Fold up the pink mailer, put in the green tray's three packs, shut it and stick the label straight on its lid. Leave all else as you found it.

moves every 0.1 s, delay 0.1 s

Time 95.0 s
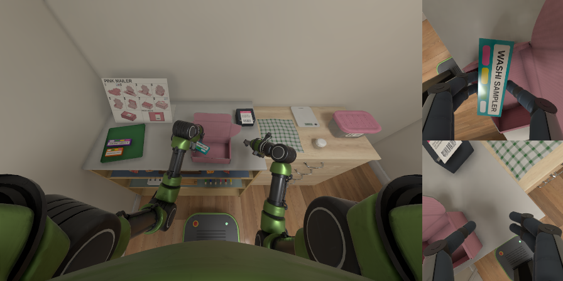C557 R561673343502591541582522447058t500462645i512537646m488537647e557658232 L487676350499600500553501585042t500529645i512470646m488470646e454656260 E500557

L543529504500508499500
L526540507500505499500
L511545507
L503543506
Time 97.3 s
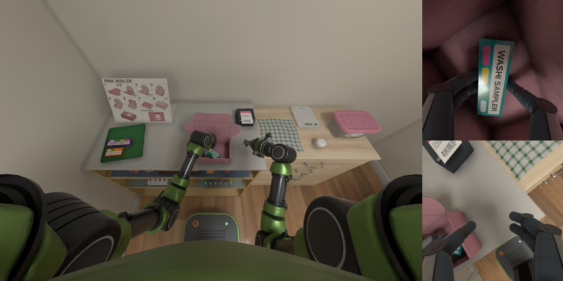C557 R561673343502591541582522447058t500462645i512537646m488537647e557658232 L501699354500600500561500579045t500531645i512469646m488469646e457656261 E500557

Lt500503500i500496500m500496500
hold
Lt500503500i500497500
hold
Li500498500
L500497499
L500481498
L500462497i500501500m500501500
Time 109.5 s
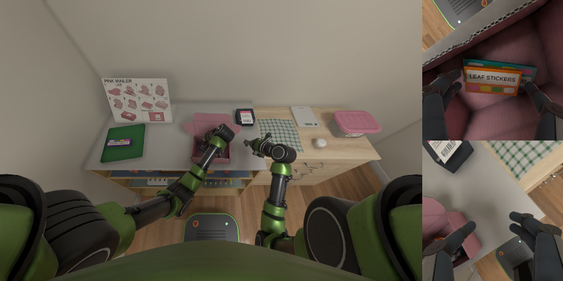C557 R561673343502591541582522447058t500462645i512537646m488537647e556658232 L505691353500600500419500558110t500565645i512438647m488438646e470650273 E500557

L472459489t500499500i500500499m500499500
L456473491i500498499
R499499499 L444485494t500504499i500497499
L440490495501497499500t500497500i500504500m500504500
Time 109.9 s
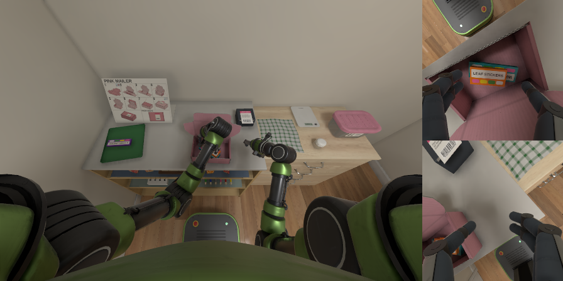C557 R561673343502591541582522447058t500462645i512537646m488537647e556658232 L497676350500600500419500558104t500561646i512440647m488440647e467651272 E500557

L439492496508485491500t500489500i500512500m500511500
L441491496516471482500t500489500i500512500m500511500
L443491496522460476500t500489500i500512500m500511500
L444490496524455473500t500489500i500511500m500511500
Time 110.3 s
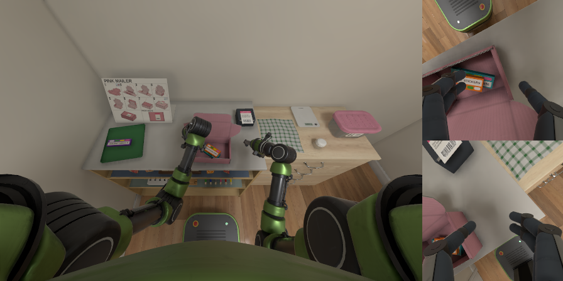C557 R561673343502591541582522447058t500462645i512537646m488537647e556658232 L477673349509599508411504546089t500554646i512448646m488447647e458655265 E500557

L445491497524454473500t500499500i500502500m500501500
L446492498523453473500t500494500i500505500m500505500
L448494499522452473500m500504500
L449495499521452473500i500504500
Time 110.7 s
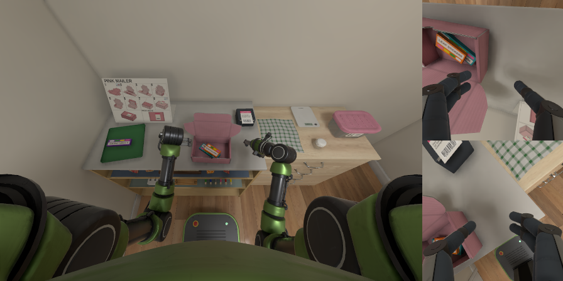C557 R561673343502591541582522447058t500462645i512537646m488537647e557658233 L459670350525586544404528500074t500546646i512456647m488454647e450658250 E500557

L450497501520451473500
L450499502520451474500t500496499i500503500m500503500
L451502504519450474500t500500499i500501500m500501500
L452504505518450474500
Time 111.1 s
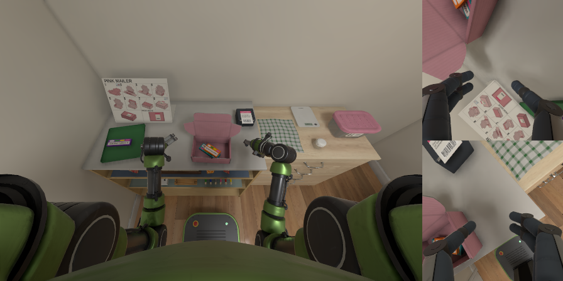C557 R561673343502591541582522447058t500462645i512537646m488537647e557658233 L442669351515565575430560462065t500541646i512460647m488459647e448658238 E500557

L453505507517450473500i500499500
L454506508517450473500
L455507509516449473500
L455508509515449473500
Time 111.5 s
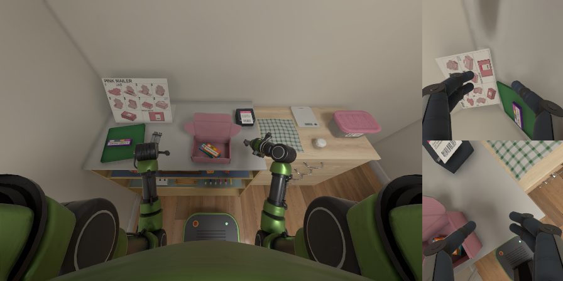C557 R561673343502591541582522447058t500462645i512537646m488537647e557658233 L425670354485548586480584450065t500542645i512460647m488460647e449658234 E500557

L455507510514449473500
L455507511514449472500
L456506511513449472500
L456506512513449472500
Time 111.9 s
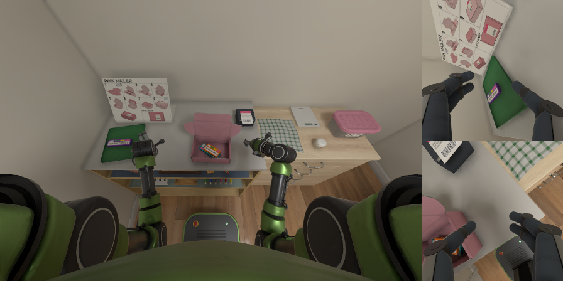C557 R561673343502591541582522447058t500462645i512537646m488537647e557658233 L409672357450544574534589469065t500542645i512460647m488460647e448658241 E500557

L456506512512450471500
L455506512512450471500
L455505511511450470500
L454505511511450470500
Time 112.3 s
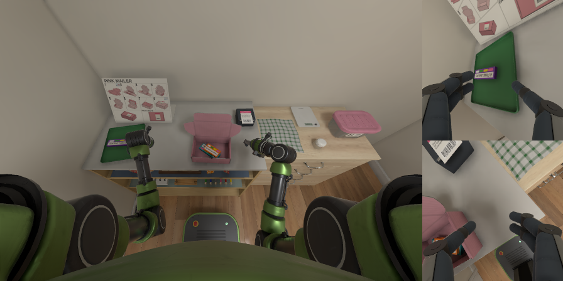C557 R561673343502591541582522447058t500462645i512537646m488537647e557658232 L394675361431556545567573513065t500542645i512460646m488460647e444657255 E500557

L454505511511450469500
L454505511511451469500
L454504511511451468500
L453504511511452468500
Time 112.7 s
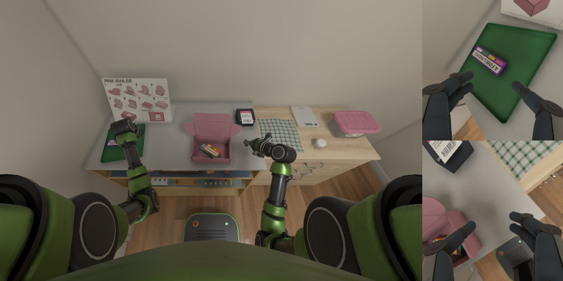C557 R561673343502591541582522447058t500462645i512537646m488537647e557658232 L378678364438577514566543561065t500542645i512460646m488460647e435653270 E500557

L453505510511452467500
L453505509511453467500
L453505509511453466500
L455504508510456468500
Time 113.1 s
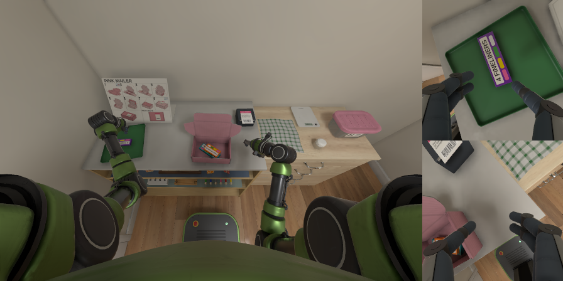C557 R561673343502591541582522447058t500462645i512537646m488537647e557658232 L363680368469595497532514594065t500542645i512460646m488460647e421644282 E500557

L468502505508469477500
L484500502505483488500
hold
hold
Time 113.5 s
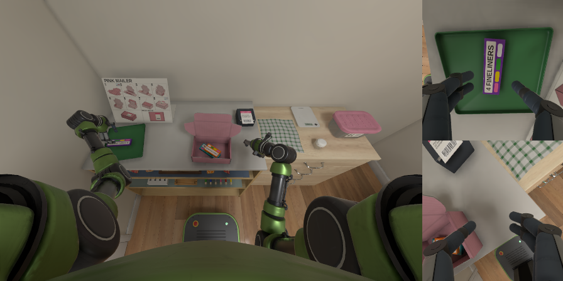C557 R562673343502591541582522447058t500462645i512537646m488537647e557658232 L352682370500600499494500600065t500542645i512460646m488460647e409636287 E500557

hold
hold
hold
hold
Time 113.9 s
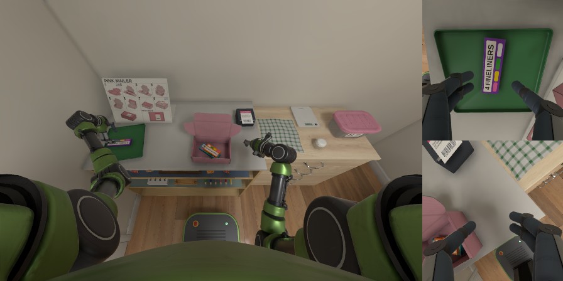C557 R561673343502591541582522447058t500462645i512537646m488537647e557658232 L352682370500600500493500600065t500542645i512460646m488460647e409636287 E500557

L500499498
hold
hold
hold
L500517497
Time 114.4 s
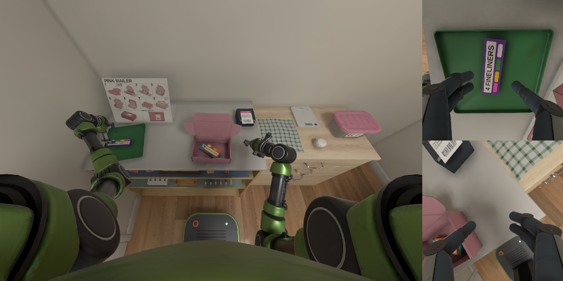C557 R562673343502591541582522447058t500462645i512537646m488537647e557658232 L352682370500600500493500600065t500542645i512460646m488460647e409636287 E500557

L499533497
L499540496
L500533498500501500500
L501526499
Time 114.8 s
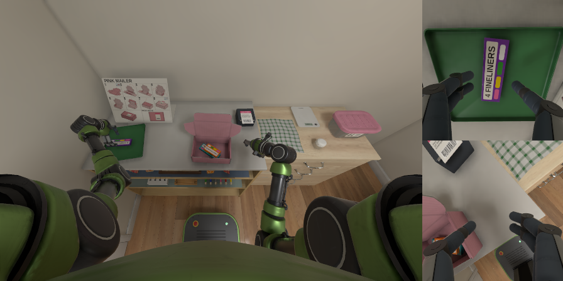C557 R562673343502591541582522447058t500462645i512537646m488537647e557658232 L351690370500600500493500600065t500542645i512460646m488460647e409636287 E500557

L501521499
L501514499
hold
hold
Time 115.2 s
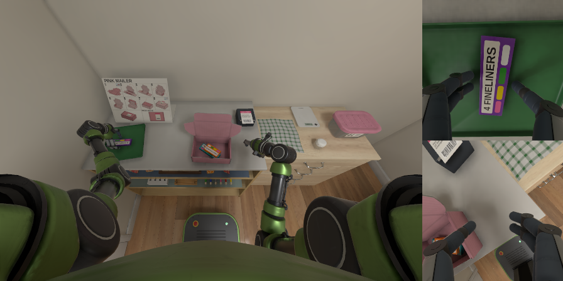C557 R562673343502591541582522447058t500462645i512537646m488537647e557658232 L351699369500600500494500600065t500542645i512460646m488460647e409636287 E500557

Lt500495501i500504500m500504500
Lt500488501i500512500m500512500
Lt500488500i500512500
Lt500499500i500501500m500501500
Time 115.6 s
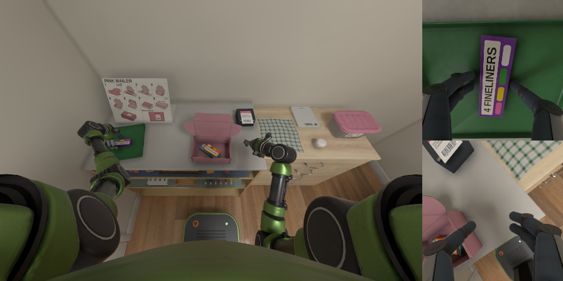C557 R561673343502591541582522447058t500462645i512537646m488537647e557658232 L351699370500600500494500600057t500537646i512463647m488462647e409636287 E500557

Lt500493498i500505499m500504499
Lt500489497i500508498m500508498
Lt500485496i500511498m500511498
Lt500488497i500511498
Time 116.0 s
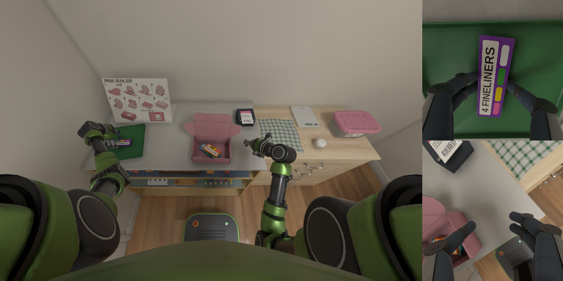C557 R561673343502591541582522447058t500462645i512537646m488537647e557658232 L351699370500600500494500600044t500530645i512469646m488469646e409636287 E500557

Lt500489498i500512498
Lm500510498
hold
Li500511498
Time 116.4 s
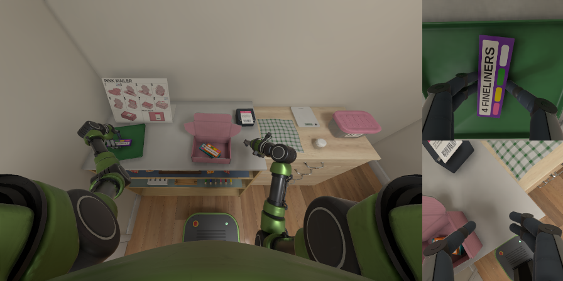C557 R562673343502591541582522447058t500462645i512537646m488537647e557658232 L351699370500600500494500600043t500529645i512470646m488469646e409636287 E500557

hold
L501488499
L501468499
L503448499
L508438497500501500500
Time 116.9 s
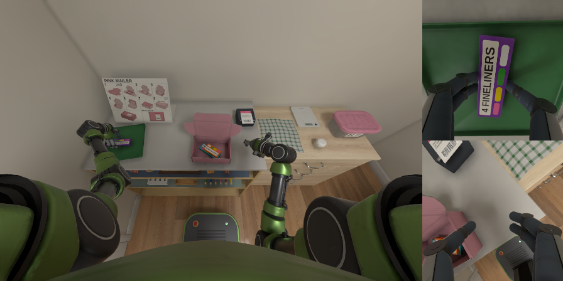C557 R562673343502591541582522447058t500462645i512537646m488537647e557658232 L351696369500600500494500600042t500529645i512470646m488470646e409636286 E500557

L522444495500503500500
L541459491500507500500
L557476488500510500500
L567488486499512500500
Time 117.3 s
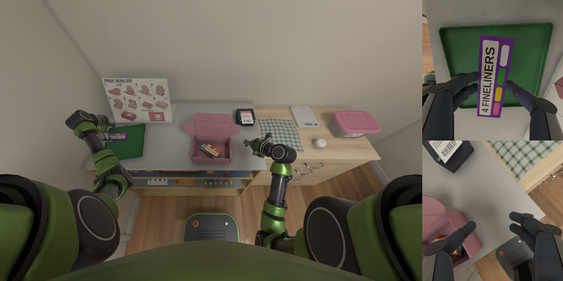C557 R562673343502591541582522447058t500462645i512537646m488537647e557658232 L357678368500600500497500600042t500529645i512470646m488470646e412639285 E500557

L569494486499512500500
L570497486499512499500
L571499486500512499500
L571499486500513499500
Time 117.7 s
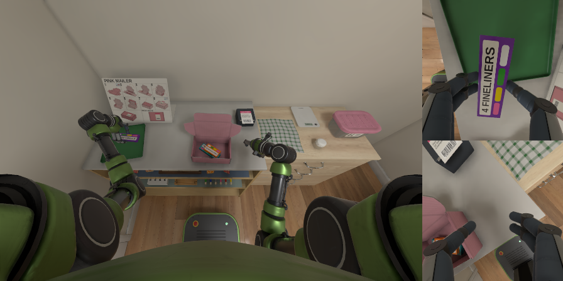C557 R561673343502591541582522447058t500462645i512537646m488537647e557658232 L379675364499600500511500599042t500529645i512470646m488470646e423647279 E500557

L571499485500513499500
L570498486500513499500
L570498486500512500500
L569498486500512500500
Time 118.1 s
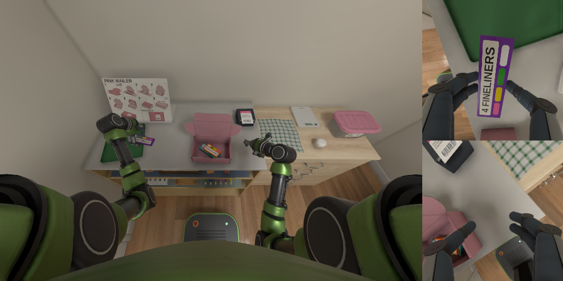C557 R561673343502591541582522447058t500462645i512537646m488537647e557658232 L403674360500600500525500597042t500529645i512470646m488470646e434652271 E500557

L569498485499512500500
L569498485499512499500
L570499486500512499500
L570499487500512499500
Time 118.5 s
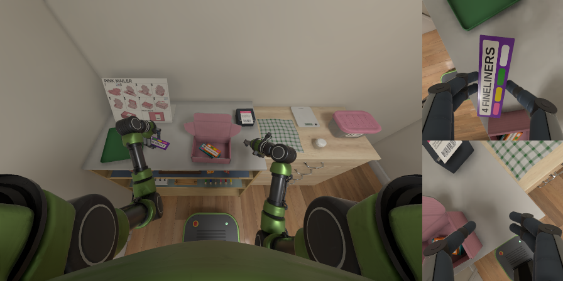C557 R561673343502591541582522447058t500462645i512537646m488537647e557658232 L426674355499600500539501592042t500529645i512470646m488470646e442655264 E500557

L570499489500511499500
L570499491500509499500
L570500494500508499500
L570501496500507499500
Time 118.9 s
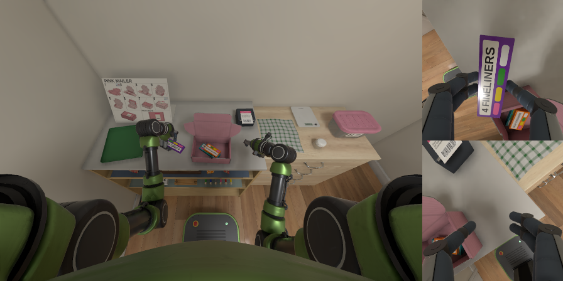C557 R561673343502591541582522447058t500462645i512537646m488537647e557658232 L450674352499600500550501586042t500529645i512470646m488470646e447656259 E500557

L570501498500506499500
L571502499500505499500
L571502500500505499500
L570502500500505499500
